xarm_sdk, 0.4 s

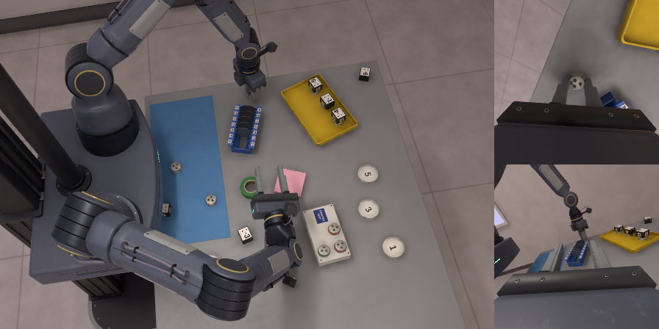R 459 -38 156, 0 100 2, 97 1 -25, 48. L 455 321 15, 0 0 -100, 42 -91 0, 27. Base. Camera 404 -659 1326, 0 49 -87, 99 -13 -7
right.set_servo_cartesian([459.5, -38.2, 155.9, -85.8, -75.5, -3.9])
right.set_gripper_position(368)
left.set_servo_cartesian([454.9, 320.9, 15.2, 179.8, 0.0, 24.8])
left.set_gripper_position(211)
base.move(0.0, 0.0, 0.0)

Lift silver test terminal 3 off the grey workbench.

right.set_servo_cartesian([459.4, -38.1, 156.0, -85.9, -75.5, -3.7])
left.set_servo_cartesian([454.9, 317.6, 81.3, 179.8, 0.0, 22.1])
left.set_gripper_position(141)
base.move(-0.1, 0.0, 0.0)
